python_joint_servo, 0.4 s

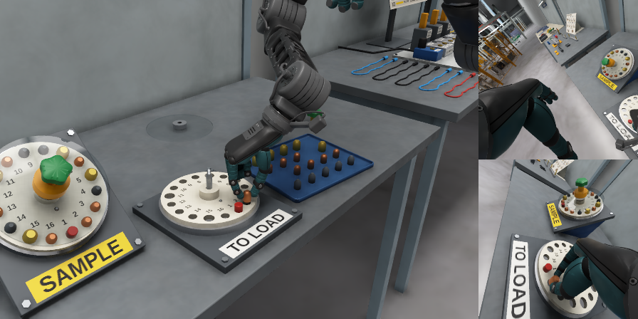R joints 19 11 -51 81 -15 -81 86, 505 -88 65, -1 0 -100, 83 -56 0, 3, tips 15 33 124, 16 59 125, 6 45 64, -10 42 56. L joints 27 -7 -20 122 -11 -115 15, 499 94 436, 0 0 -100, -100 0 0, 96, tips 15 12 123, 21 -106 124, 4 -106 125, -13 -107 122. Torso joints 562. Base. Camera 1038 378 507, -65 -60 -47, -68 73 1
right.servo_j([0.339, 0.193, -0.898, 1.413, -0.260, -1.421, 1.492])
right.gripper.move(0.003)
right.move_thumb(0.015, 0.033, 0.124)
right.move_index(0.016, 0.059, 0.125)
right.move_middle(0.006, 0.045, 0.064)
right.move_ring(-0.010, 0.042, 0.056)
left.servo_j([0.472, -0.121, -0.357, 2.133, -0.191, -2.004, 0.255])
left.gripper.move(0.096)
left.move_thumb(0.015, 0.012, 0.123)
left.move_index(0.021, -0.106, 0.124)
left.move_middle(0.004, -0.106, 0.125)
left.move_ring(-0.013, -0.107, 0.122)
torso.move(0.562)
base.move(0.000, 0.000, 0.000)

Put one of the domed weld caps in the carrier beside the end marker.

right.servo_j([0.336, 0.190, -0.900, 1.409, -0.265, -1.417, 1.498])
right.gripper.move(0.000)
right.move_thumb(0.016, 0.044, 0.120)
right.move_index(0.018, 0.048, 0.121)
right.move_middle(0.006, 0.045, 0.063)
right.move_ring(-0.010, 0.042, 0.055)
